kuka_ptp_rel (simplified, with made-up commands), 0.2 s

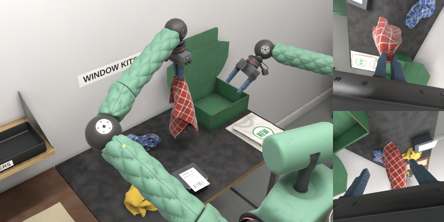R joints -37 105 56 115 133 -67 -40, 651 -358 302, 19 64 -75, -96 27 -1, 90. L joints 116 18 -81 86 116 -102 -15, 722 -86 430, 0 -9 -100, 100 3 0, 11. Torso joints 491. Base. Camera -289 776 1223, 63 -50 -59, -62 -78 -2

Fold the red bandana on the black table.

R: PTP_REL {A1 -0.11, A2 -1.03, A3 -0.48, A4 3.27, A5 -1.73, A6 7.70, A7 3.88}
L: PTP_REL {A1 0.55, A2 0.21, A3 0.09, A4 -1.01, A5 0.00, A6 -0.09, A7 2.05}
L: GRIP(5.3)
